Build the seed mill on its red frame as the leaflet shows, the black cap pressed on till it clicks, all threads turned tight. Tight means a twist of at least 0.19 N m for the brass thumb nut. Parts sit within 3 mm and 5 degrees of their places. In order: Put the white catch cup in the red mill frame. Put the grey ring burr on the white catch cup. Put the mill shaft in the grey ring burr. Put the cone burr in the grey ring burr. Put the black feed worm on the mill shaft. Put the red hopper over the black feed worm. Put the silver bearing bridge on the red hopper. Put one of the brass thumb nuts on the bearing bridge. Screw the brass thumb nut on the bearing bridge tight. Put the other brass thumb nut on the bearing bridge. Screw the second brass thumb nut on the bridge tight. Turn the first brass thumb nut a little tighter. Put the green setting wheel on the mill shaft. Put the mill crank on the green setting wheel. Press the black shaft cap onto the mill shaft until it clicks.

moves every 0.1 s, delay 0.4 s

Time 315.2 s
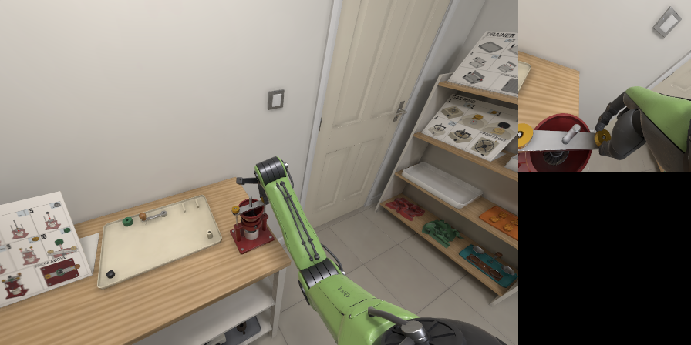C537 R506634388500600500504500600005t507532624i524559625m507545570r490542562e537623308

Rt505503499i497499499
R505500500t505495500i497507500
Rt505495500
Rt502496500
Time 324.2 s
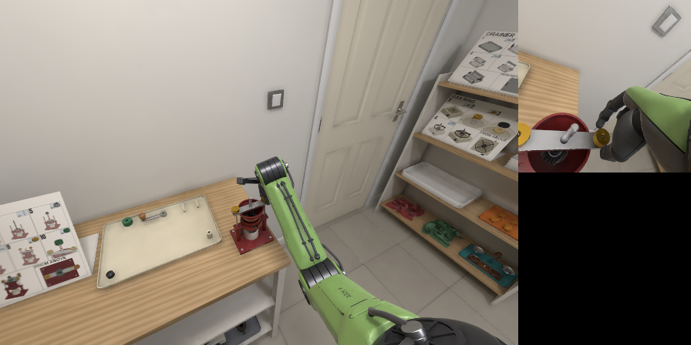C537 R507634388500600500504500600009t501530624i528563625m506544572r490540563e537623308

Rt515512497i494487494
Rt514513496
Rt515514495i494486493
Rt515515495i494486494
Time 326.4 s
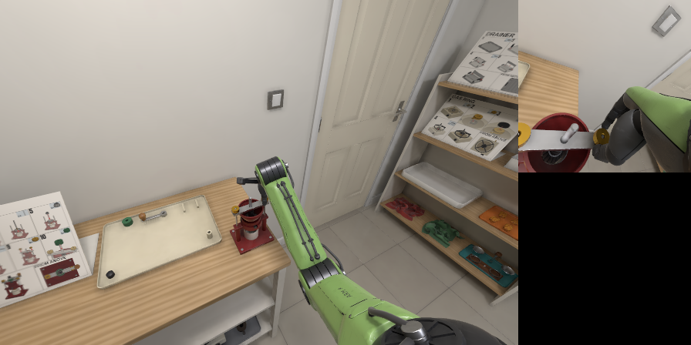C537 R507634388500600500504500600016t515525624i515569625m506544573r490540564e537623308

hold
hold
hold
R500501500
hold
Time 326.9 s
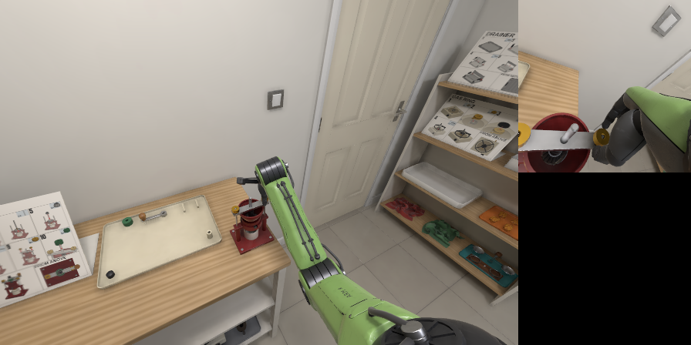C537 R507634388500600500504500600019t515524624i516570625m506544574r490540566e537623308

hold
hold
R499501500
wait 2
R500501500
hold
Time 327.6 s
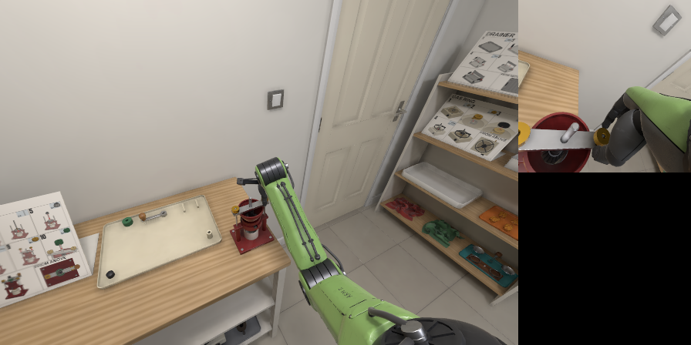C537 R507634388500600500504500600019t515524624i516570625m506544574r490540566e537623308

hold
R500499500
R500498500
hold
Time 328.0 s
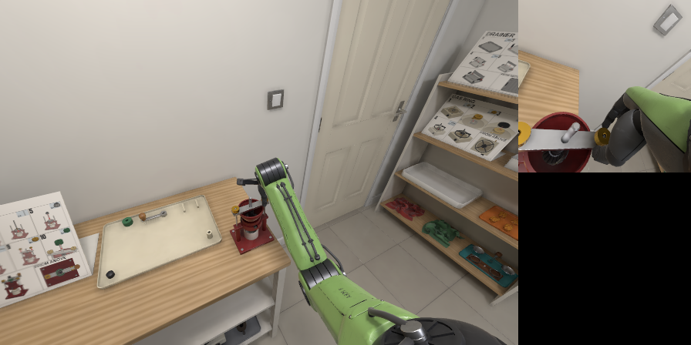C537 R507635388500600500504500600019t515524624i516570625m506544574r490540566e537623307

R500498499
R500497499
hold
hold
hold
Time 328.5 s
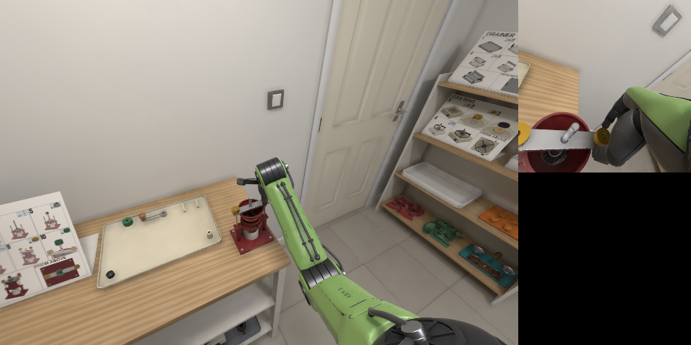C537 R507635388500600500504500600019t515524624i516570625m506544574r490540566e537623308

Rt500505500i500497500
hold
hold
Rt500504500i500497500
Rt499499500i499497500
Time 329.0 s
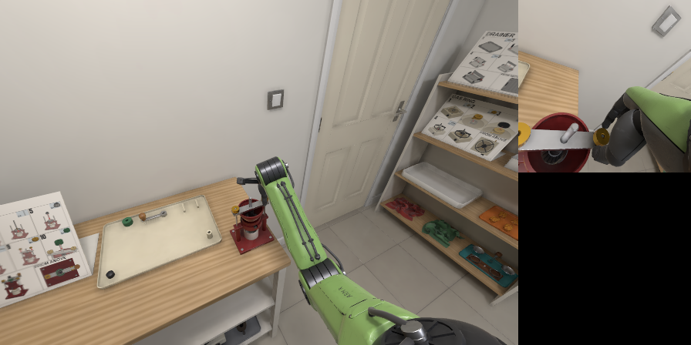C537 R507634388500600500504500600019t515524624i516570625m506544574r490540566e537623308

hold
Rt500499500i500499500
Rt501507499i501496499m500500499r500500499
Rt501514496i502489497m500500497r500500497
Rt501519494i502485495
Rt501517495m500500497r500500497
R499499501i502485496m500500497r500500497
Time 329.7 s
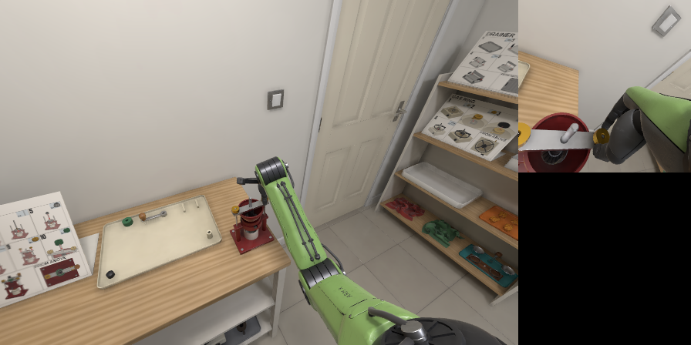C537 R507634388500600500504500600013t515527624i515566625m506544574r490540566e537623308

Rm500500497
Ri502486496m500500497r500500497
Rm500500497r500500497
hold
Rm500500497r500501497
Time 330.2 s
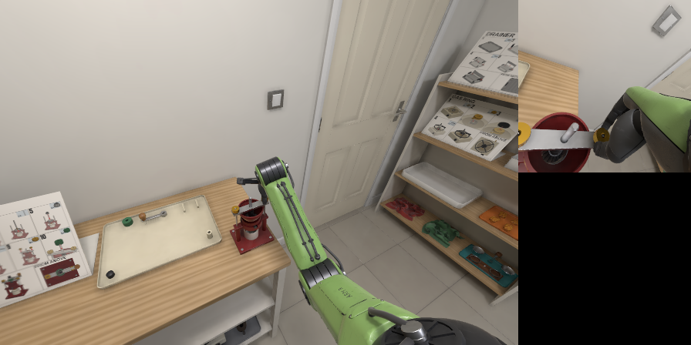C537 R507634388500600500505500600010t516530624i515565625m506544570r490541562e537623308

hold
hold
Rm500501498r500501499
hold
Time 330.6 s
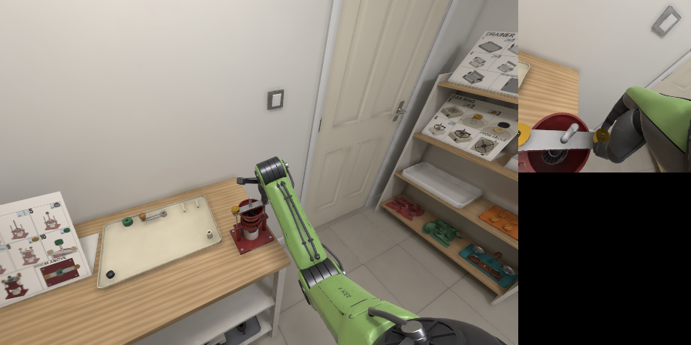C537 R507634388500600500505500600010t516530624i515564625m507544566r490541559e537623308

hold
Rt502524491i504479492r500501500
R500500500t502527490i504476491
R500499500500502501500t502528489i504475490
R500499500500505503500
R500499500500506504500t502528489
R500499500500506504500
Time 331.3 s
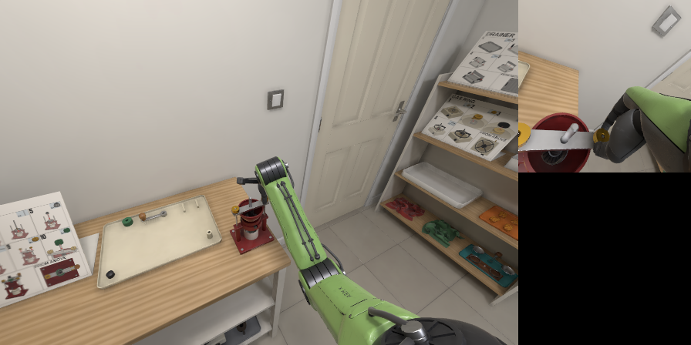C537 R507634388500600500505500600010t516530624i515564625m507545563r490542556e537623308

R501500500501506504500
R501500500501506504500
R501499499501506504500
R501500499501506504500
